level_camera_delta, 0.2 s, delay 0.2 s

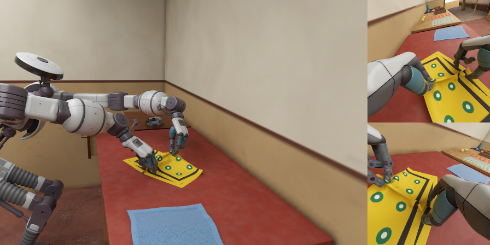R -139 558 1233, 22 95 23, 74 -1 -67, 32, tips 22 19 153, 22 88 155, 9 54 93. L -33 513 1351, -26 95 -19, -61 -1 79, 0, tips 22 -49 152, 25 -70 154, 9 -56 81. Base. Camera 1379, 1 26 97, 100 -4 0

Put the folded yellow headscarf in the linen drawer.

R504504497500496500484t498508500i500499500m500501500 L500501500t500498500i500502499m500500500 B500500500
